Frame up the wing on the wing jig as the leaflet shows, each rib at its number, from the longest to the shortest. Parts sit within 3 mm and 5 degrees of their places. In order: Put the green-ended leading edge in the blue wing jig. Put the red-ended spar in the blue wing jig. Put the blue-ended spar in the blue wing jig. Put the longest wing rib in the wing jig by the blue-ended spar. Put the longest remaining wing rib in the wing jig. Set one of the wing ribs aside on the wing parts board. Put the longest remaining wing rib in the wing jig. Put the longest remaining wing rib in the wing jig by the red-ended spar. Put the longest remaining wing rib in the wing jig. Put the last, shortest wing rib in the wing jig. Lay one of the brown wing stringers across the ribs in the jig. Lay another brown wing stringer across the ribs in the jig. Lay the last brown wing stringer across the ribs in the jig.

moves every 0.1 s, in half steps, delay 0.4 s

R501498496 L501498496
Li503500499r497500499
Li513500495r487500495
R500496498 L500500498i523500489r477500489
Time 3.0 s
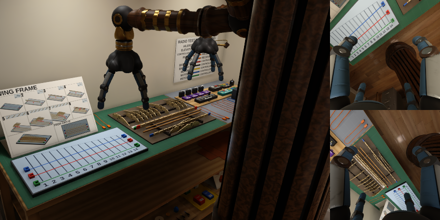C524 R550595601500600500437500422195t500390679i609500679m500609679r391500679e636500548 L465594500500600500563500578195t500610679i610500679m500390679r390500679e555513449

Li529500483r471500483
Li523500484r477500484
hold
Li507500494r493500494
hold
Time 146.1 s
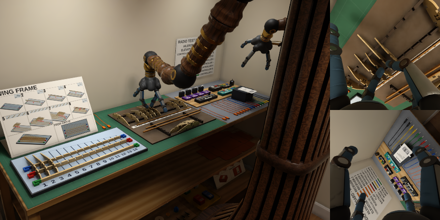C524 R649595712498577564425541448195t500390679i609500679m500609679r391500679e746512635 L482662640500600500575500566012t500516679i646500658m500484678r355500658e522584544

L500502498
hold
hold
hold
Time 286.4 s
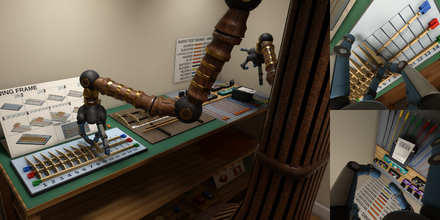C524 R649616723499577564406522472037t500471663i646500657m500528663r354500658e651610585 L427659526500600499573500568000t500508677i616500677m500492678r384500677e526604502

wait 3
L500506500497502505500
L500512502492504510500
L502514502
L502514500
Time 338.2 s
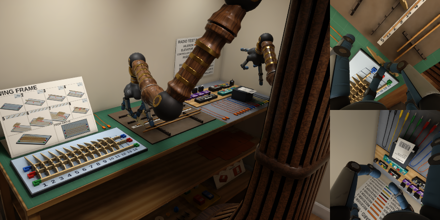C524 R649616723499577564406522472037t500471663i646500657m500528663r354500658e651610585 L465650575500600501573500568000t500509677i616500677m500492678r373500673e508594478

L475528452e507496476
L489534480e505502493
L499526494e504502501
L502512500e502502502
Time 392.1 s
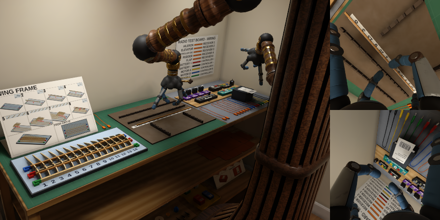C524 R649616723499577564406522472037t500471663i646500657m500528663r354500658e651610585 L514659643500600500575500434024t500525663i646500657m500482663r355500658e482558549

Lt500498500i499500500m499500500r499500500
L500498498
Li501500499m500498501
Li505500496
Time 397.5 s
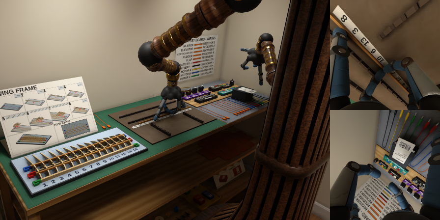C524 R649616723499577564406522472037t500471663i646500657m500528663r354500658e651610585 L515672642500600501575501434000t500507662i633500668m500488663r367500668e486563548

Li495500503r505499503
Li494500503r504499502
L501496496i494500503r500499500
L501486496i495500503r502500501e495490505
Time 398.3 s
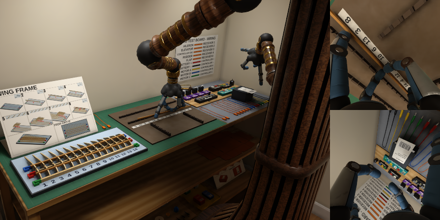C524 R649616723499577564406522472037t500471663i646500657m500528663r354500658e651610585 L515668642500600500575501434000t500507663i624500673m500488663r372500671e485561548

L528502432505506497500
L521518448503504497500e491514457
L510526473502502498500m499506496r502500501
L502522489
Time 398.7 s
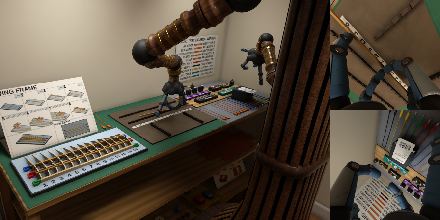C524 R649616723499577564406522472037t500471663i646500657m500528663r354500658e651610585 L518663634501600503573501432000t500507663i621500674m500488663r375500673e479562539

L503514497
L500510500
L500510498
L501506496
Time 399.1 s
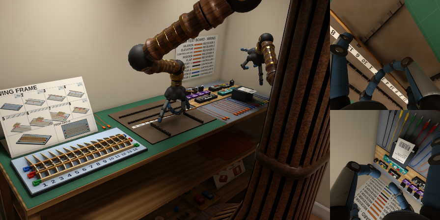C524 R649616723499577564406522472037t500471663i646500657m500528663r354500658e651610585 L521667627503600505572502431000t500507663i621500674m500488663r376500674e479565533

L501506496
hold
hold
hold
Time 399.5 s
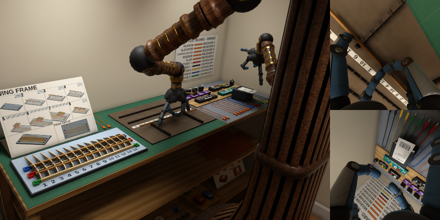C524 R649616723499577564406522472037t500471663i646500657m500528663r354500658e651610585 L521669627503600505572501431000t500507663i621499674m500488664r377500674e479566532

Lt500498499i500500501m500503498
Lt500499500i500500501m500501500
Lt500501500i499500500m500499500
Lt500502500i501500499m500498500
Lt500503500i500500499m500497500
Lt500504500m500496500
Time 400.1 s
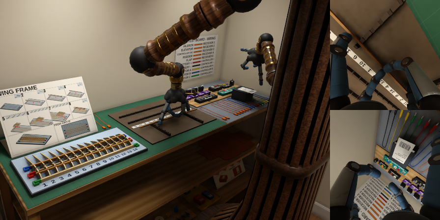C524 R649616723499577564406522472037t500471663i646500657m500528663r354500658e651610585 L521670627503600505572501431000t500508663i623499674m501488663r377500674e480566532

Lt500509500i511501494m500493500r489500493
Li513501492m500496500r484500490
Li518501488r484500489
Li514501490r487500490
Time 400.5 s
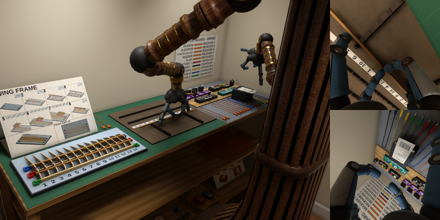C524 R649616723499577564406522472037t500471663i646500657m500528663r354500658e651610585 L521670627503600505572501431004t500510663i622499673m501486663r377500674e480566533

Li510500492r495500495
Li506500496r492500493
Lr495500496
hold
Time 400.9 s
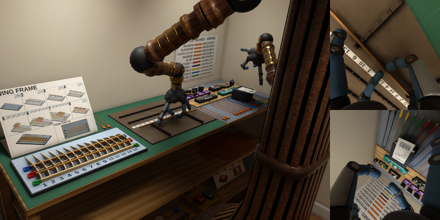C524 R649616723499577564406522472037t500471663i646500657m500528663r354500658e651610585 L521670627503600505572501431017t500518663i637500664m501482663r361500664e480566533

L500494498r497500497
L500486500
L502472500
L502456498e486480501
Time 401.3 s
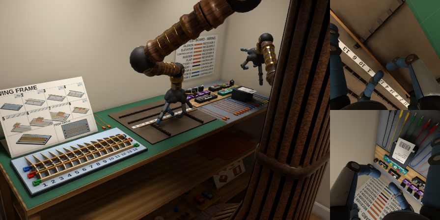C524 R649616723499577564406522472037t500471663i646500657m500528663r354500658e651610585 L521670627503600505572501431017t500518663i646500658m501482663r356500659e480566533

L500444498e480474502
L500438498e480474502
L502444498
L500456498
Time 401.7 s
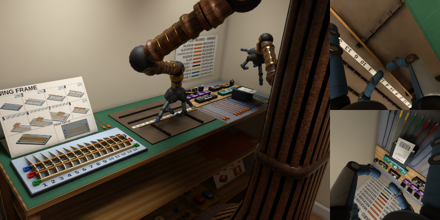C524 R649616723499577564406522472037t500471663i646500657m500528663r354500658e651610585 L521666627503600505572501431017t500518663i646500658m501482663r354500658e478564532

L500472498
L500484498
L500492498
hold
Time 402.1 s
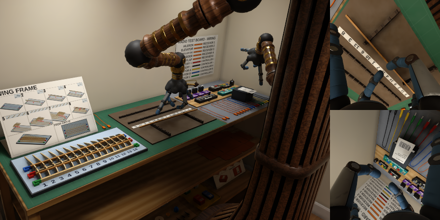C524 R649616723499577564406522472037t500471663i646500657m500528663r354500658e651610585 L521654627503600505572502431017t500518663i646500658m501482663r354500657e474559532

L502498498
hold
hold
Lt500504503m499496503
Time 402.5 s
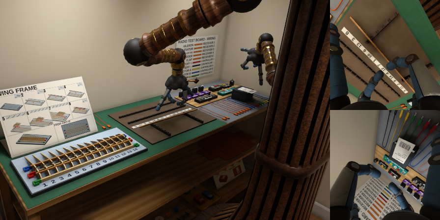C524 R649616723499577564406522472037t500471663i646500657m500528663r354500658e651610585 L521651627503600505572502431017t500518663i646500658m501482663r354500657e474558532

Lt500524514m499476514
Lt500551519m500448519
Lt500569514m500424513
Lt500563502m500431502
Lt500543496
hold
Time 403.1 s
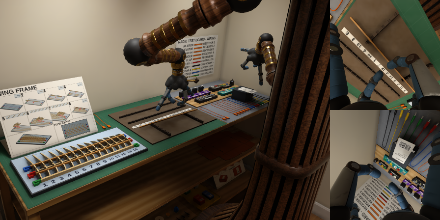C524 R649616723499577564406522472037t500471663i646500657m500528663r354500658e651610585 L521651627503600505572501431043t500532673i646500658m500469672r354500657e474558532

Lm500494498
hold
hold
Lm500499500
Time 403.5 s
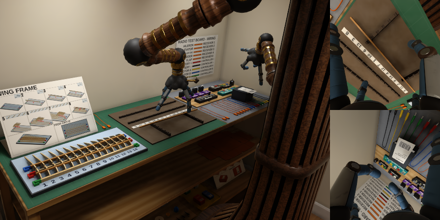C524 R649616723499577564406522472037t500471663i646500657m500528663r354500658e651610585 L521651627503600505572501431192t500606680i646500658m500394680r354500657e474558532

Lt500493500m500504500
L502500500t500488500m500510500
L504500501t500488500m500512500
L505500503500502500500t500491500m500511500
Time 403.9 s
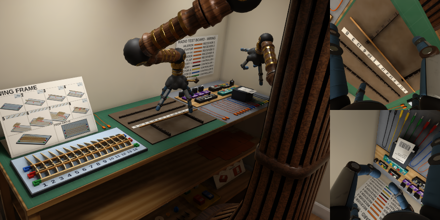C524 R649616723499577564406522472037t500471663i646500657m500528663r354500658e651610585 L521651627503600505572501431195t500610679i646500658m500391679r354500657e474558532

L505500503t500494500m500511500
L504500501t500495500m500512500
L504500501t500495500m500512500
L505502503500502500500t500494500m500512500
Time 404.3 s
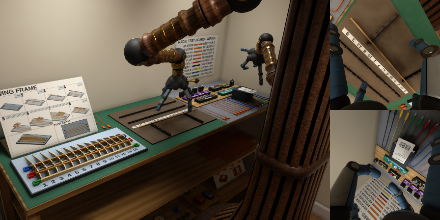C524 R649616723499577564406522472037t500471663i646500657m500528663r354500658e651610585 L522651628503600505572501430173t500596679i646500658m500403679r354500657e474558533

L507502503498504500500t500493500m500512500
L507504505498504502500t500492500m500512500
L507506505498504502500t500492500m500512500
L507506505498506502500t500492500m500512500
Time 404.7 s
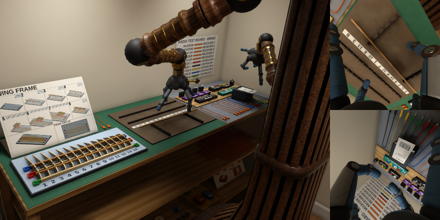C524 R649616723499577564406522472037t500471663i646500657m500528663r354500658e651610585 L523651628503600505571501430152t500589679i646500658m500417679r354500657e475559534

L507506505498506502500t500492500m500512500
L509506504498506500500t500492500m500512500
L507506503498504500500t500492500m500512500
L504504501498502502500t500490500m500512500e506494517
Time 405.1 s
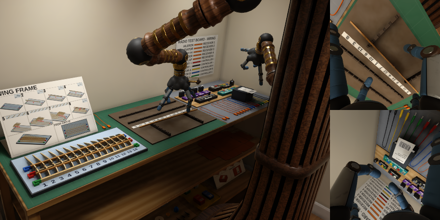C524 R649616723499577564406522472037t500471663i646500657m500528663r354500658e651610585 L524653630502600503568501427128t500579679i646500658m500432679r354500657e476559538

L504504501498502502500t500489500m500512500
L502504502500502500500t500488500m500512500
L504504499500502500500t500487500m500512500
L504502499500502500500t500487500m500513500
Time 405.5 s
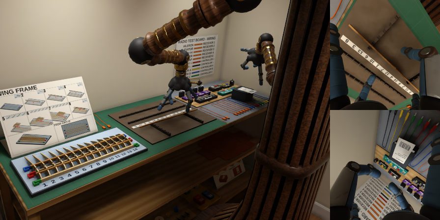C524 R649616723499577564406522472037t500471663i646500657m500528663r354500658e651610585 L526655631501600501566500425104t500569679i646500658m500446679r354500657e478558541

L502504502500502500500t500487500m500513500
L502504502t500486500m500513500
Lt500486499m500513499
L502500498t500486499m500513499
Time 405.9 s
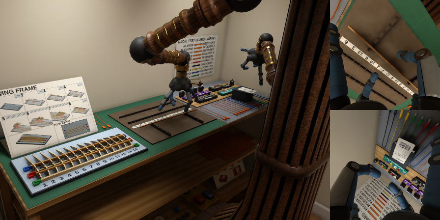C524 R649616723499577564406522472037t500471663i646500657m500528663r354500658e651610585 L527656631500600500565500424073t500553679i646500658m500460679r354500657e479558542

L502500498t500487500m500513500
L502500500t500488500m500510500
Lt500488500m500506500
L502500498t500487499m500504499
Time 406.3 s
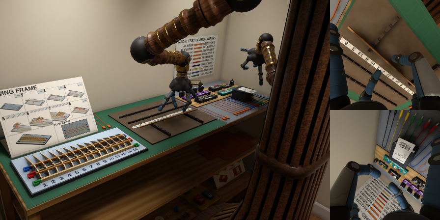C524 R649616723499577564406522472037t500471663i646500657m500528663r354500658e651610585 L527656632500600500564500423041t500536679i646500658m500475679r354500657e479558543

Lt500495498i499500501m500509496r501500501
L500500498t500501500i500500499m500501500r500499500
Lt500497501
Lt500490496i498500502m500510494r503500503
